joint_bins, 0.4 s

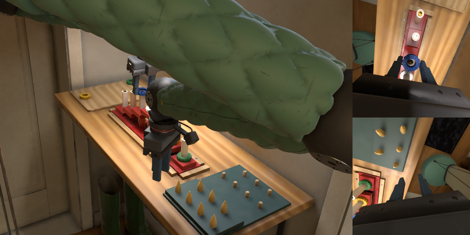R joints 45 65 -88 129 -130 73 -34, 453 -292 106, -1 0 -100, -97 -23 1, 35. L joints 59 25 -83 98 55 -95 144, 708 9 158, 5 17 -98, 95 -30 0, 45. Torso joints 923. Base. Camera -169 -800 684, 71 53 -47, 62 -78 5

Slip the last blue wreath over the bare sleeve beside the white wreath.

128 128 128 128 128 128 128 82 121 125 122 116 120 140 125 96 128 128 128 128
